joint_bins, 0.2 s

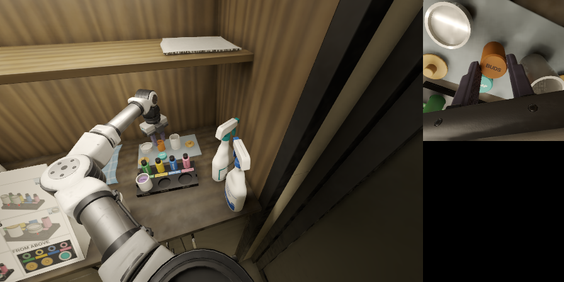R joints -50 94 89 72 87 92 114, 846 148 146, 1 1 -100, 69 -72 0, 34. Torso joints 649. Base. Camera 253 -13 648, 74 -12 -67, -16 -99 0

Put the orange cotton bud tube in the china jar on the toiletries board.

130 137 122 124 121 137 129 74 128 128 128 128
